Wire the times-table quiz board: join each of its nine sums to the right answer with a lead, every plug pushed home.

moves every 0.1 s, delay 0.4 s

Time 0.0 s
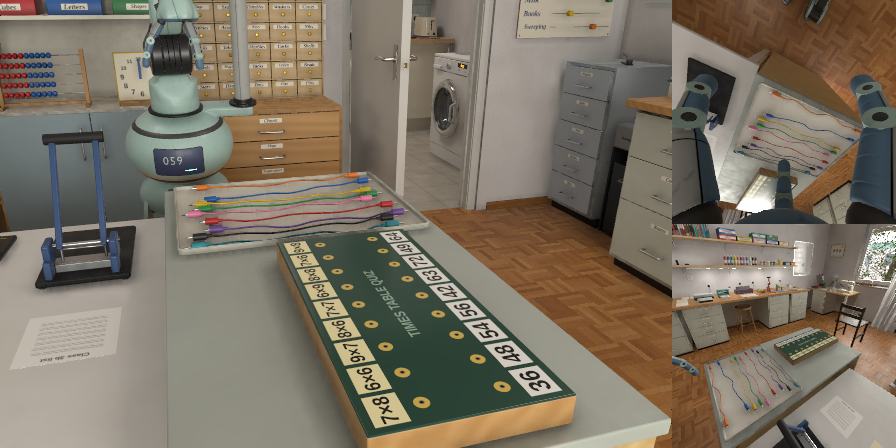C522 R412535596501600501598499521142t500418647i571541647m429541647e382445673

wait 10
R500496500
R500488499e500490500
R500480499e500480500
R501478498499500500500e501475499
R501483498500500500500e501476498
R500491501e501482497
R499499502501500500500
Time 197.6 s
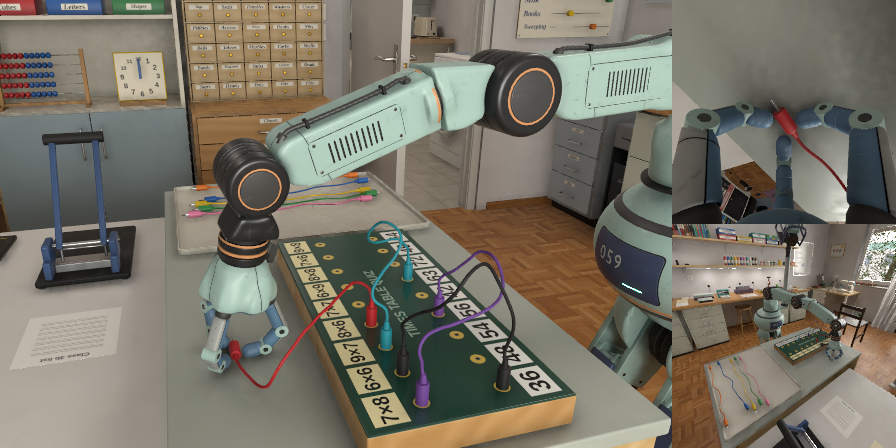C522 R469610402485599505567514427027t500478632i519511632m481511633e558528430

hold
hold
Rt500505500i497499502m504498500
Ri497498501
R499503500i497498501m504498500
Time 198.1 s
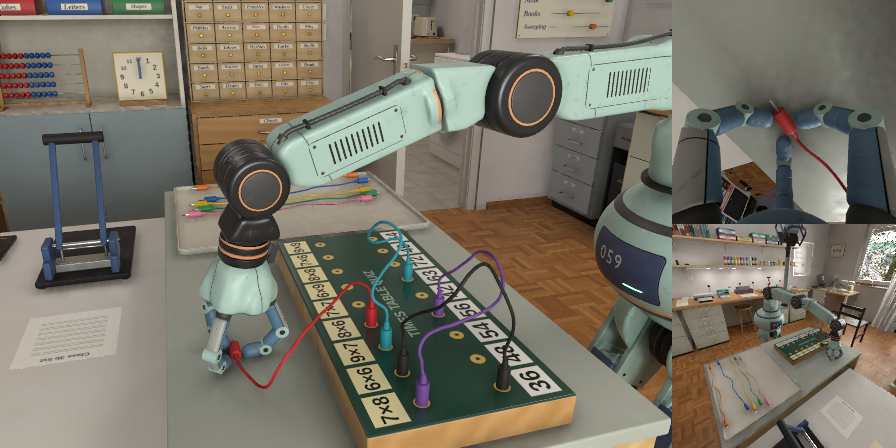C522 R470611402485599505567514427027t500478632i518510631m481511633e558529430

Rt500504500i496498501m504497500
Rt500498500i501501501m504497500
Rt500498500m504497500
Ri502501501m502499500
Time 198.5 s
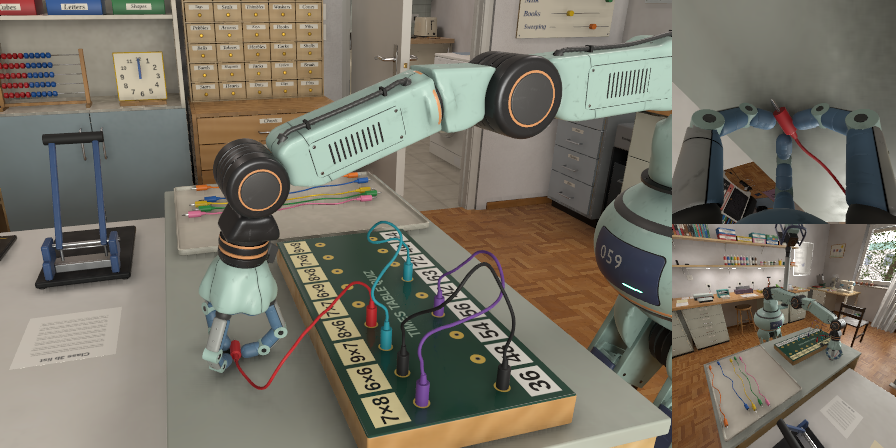C522 R470611402485599504567514427020t500482632i516509632m484510633e558529430

Rt500503499i498499500m502499498
R500501501t500504498i496498499m503499497
R500499501
R500496500t500502499i497498499
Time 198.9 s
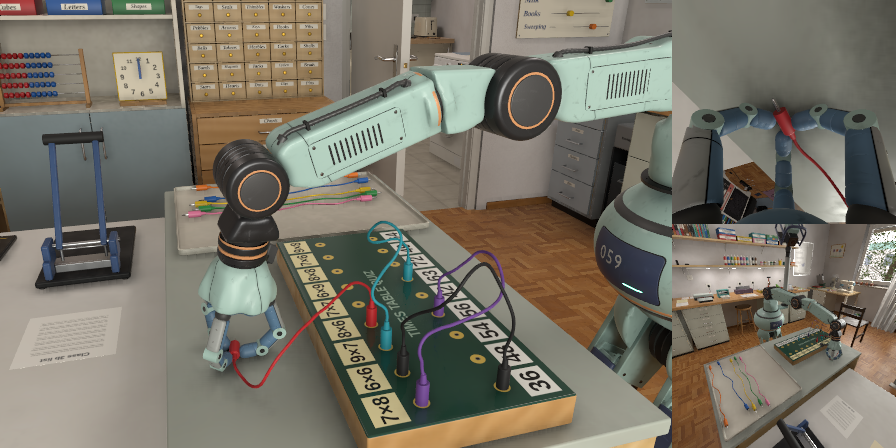C522 R469611402485599504567514427017t500481632i515509631m487507633e558529430

R500492500
R500489500
R500484500i496498498
R500476500499501499500m502500499
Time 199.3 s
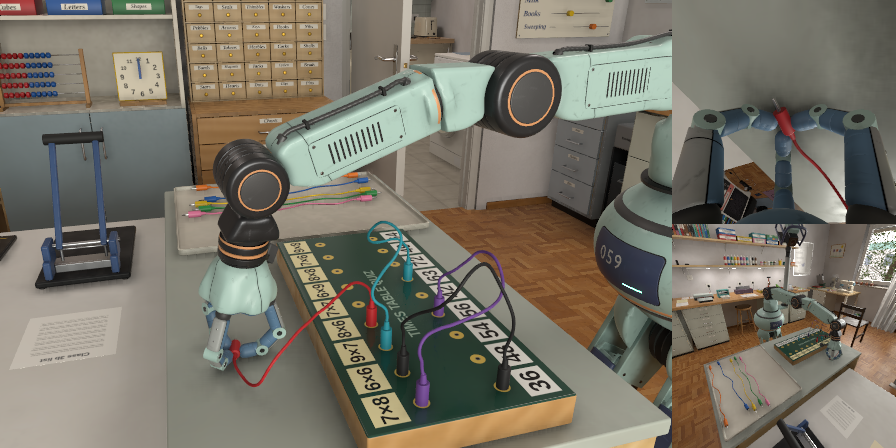C522 R469611402485599505567514427015t500484631i514508632m488506632e558528430

R501467501498504498500
R502461502498509497500
R504461505496524497500
R508467509495538495500t500501500
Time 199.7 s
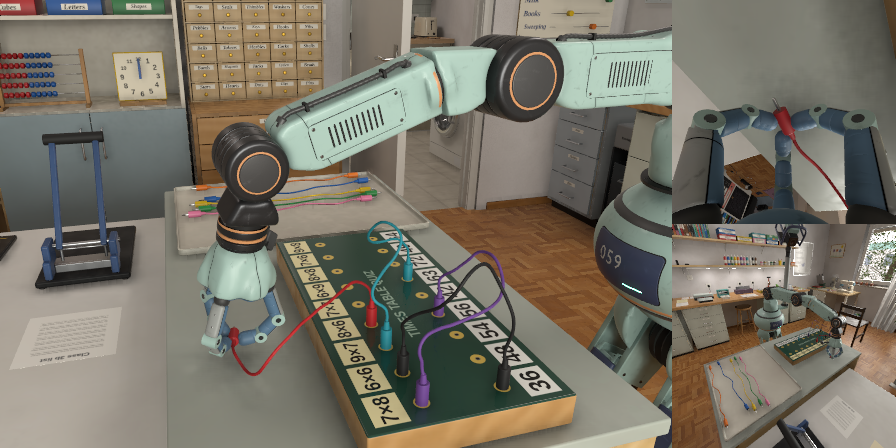C522 R469606402484599504567514427015t500484632i514508632m488506631e558523430

R512475515496545493500
R515486519498546492500m502501500
R519495523498547494500
R522504525499545496500
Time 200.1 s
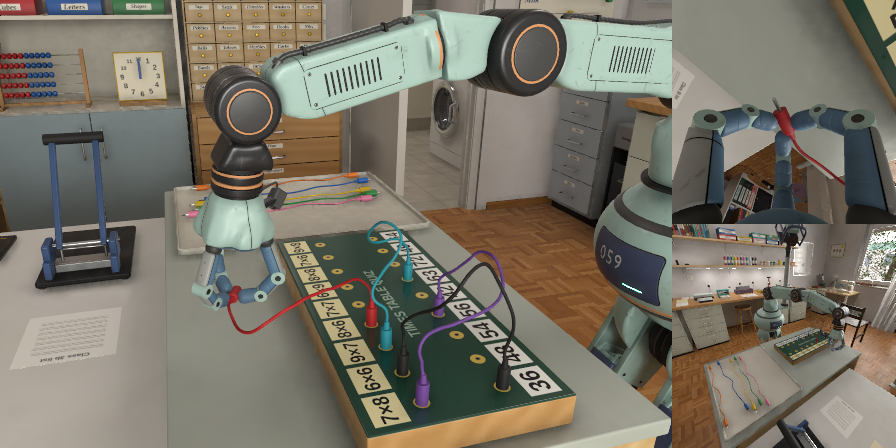C522 R471588403490599503546507411015t500484632i514508632m488506631e558516432

R520513521499535498500i496498497
R513523514499523500500m503500499
R506532507499512501500
R501537502500504502500
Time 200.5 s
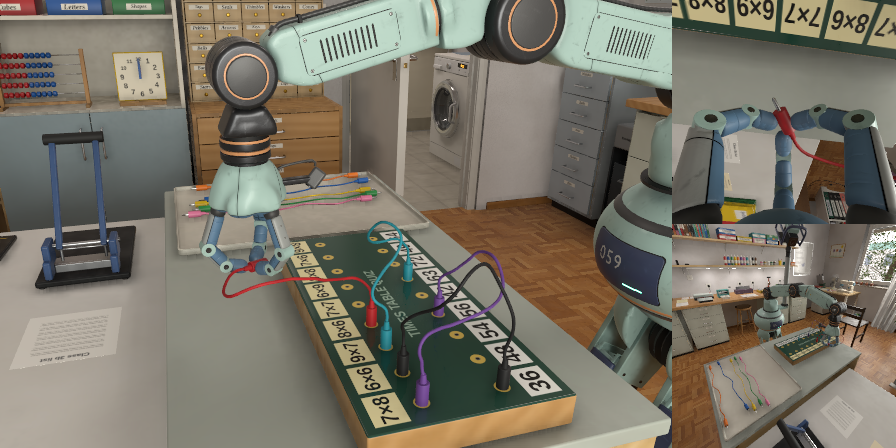C522 R478584412501600502478502402015t500484632i514508632m488506632e558507436

R500535500500501502500
R500527500
R500514500499499501500i496499498
hold
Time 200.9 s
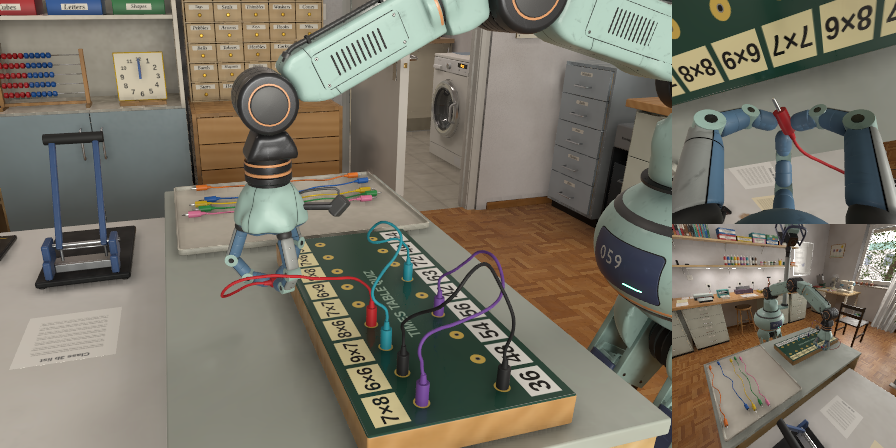C522 R483595417502600501450501413015t500484632i514508631m488506632e559498440

R500500500
Rm503501499
hold
Rt500502499i495498497m504500498
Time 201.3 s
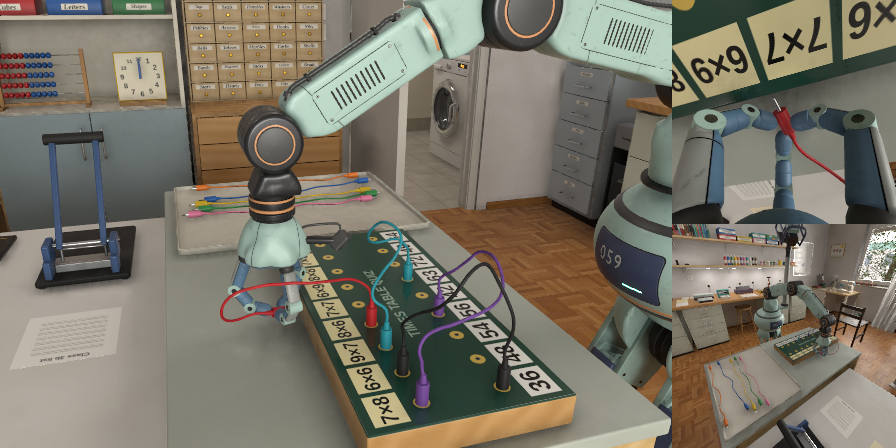C522 R483604417500600500450500413015t500484632i514508631m488506632e558503439

R502500501t500504498i493496496m506499497
R504501501i492496495m506498496
R505501501t500504498i491496495m507498496
R505500501
R504498501
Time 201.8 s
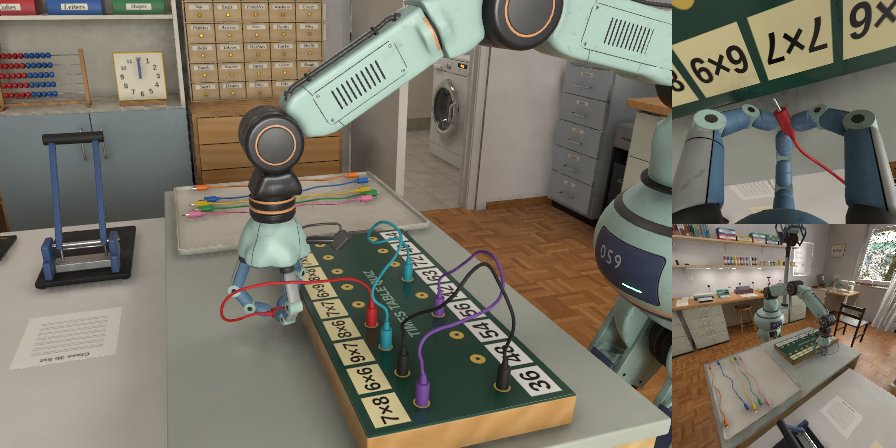C522 R483604417500600500450500413015t500484632i514509631m488507632e558503440

R504495501i492495495
R504494501m507499497
R504494501
R504494501
